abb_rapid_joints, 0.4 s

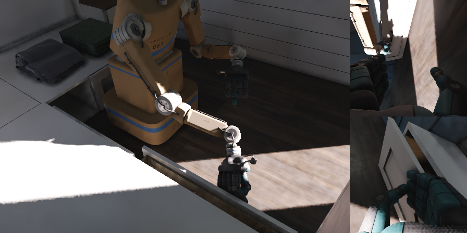R joints 63 16 50 -42 -62 133, 849 -412 254, 50 -67 -55, -45 -74 49, 0, tips 0 -13 179, 43 5 183, 14 5 183, -14 5 183, -43 5 183. L joints 24 20 118 59 -70 -46, 573 76 341, 39 -74 -55, -26 48 -84, 122, tips 0 76 180, 43 -72 184, 14 -72 184, -14 -72 184, -43 -72 184. Torso joints 6. Camera 1056 -993 1263, -49 56 -67, 79 60 -7
T_ROB_R: MoveAbsJ [63.4,15.8,49.6,-41.5,-61.9,132.6], vmax, fine, tool0;
T_ROB_R: g_MoveTo 0.0;
T_ROB_R: Set_thumb [0.0,-12.6,178.9];
T_ROB_R: Set_index [42.7,5.4,182.5];
T_ROB_R: Set_middle [14.2,5.4,182.6];
T_ROB_R: Set_ring [-14.2,5.4,182.5];
T_ROB_R: Set_little [-42.7,5.4,182.6];
T_ROB_L: MoveAbsJ [23.6,19.6,118.2,59.2,-70.0,-45.8], vmax, fine, tool0;
T_ROB_L: g_MoveTo 122.1;
T_ROB_L: Set_thumb [0.0,75.6,180.3];
T_ROB_L: Set_index [42.7,-72.3,183.5];
T_ROB_L: Set_middle [14.2,-72.3,183.5];
T_ROB_L: Set_ring [-14.2,-72.3,183.5];
T_ROB_L: Set_little [-42.7,-72.3,183.5];
Set_torso [6.1];

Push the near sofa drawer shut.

T_ROB_R: MoveAbsJ [63.3,20.4,46.9,-38.4,-58.6,132.0], vmax, fine, tool0;
T_ROB_R: Set_thumb [0.0,-11.7,178.6];
T_ROB_R: Set_index [42.7,6.1,182.9];
T_ROB_R: Set_middle [14.2,6.8,183.5];
T_ROB_R: Set_ring [-14.2,6.5,183.5];
T_ROB_R: Set_little [-42.7,6.1,182.9];
T_ROB_L: g_MoveTo 121.3;
T_ROB_L: Set_thumb [0.0,75.0,179.9];
T_ROB_L: Set_index [42.7,-72.1,183.2];
T_ROB_L: Set_middle [14.2,-72.1,183.2];
T_ROB_L: Set_ring [-14.2,-72.1,183.2];
T_ROB_L: Set_little [-42.7,-72.0,183.2];
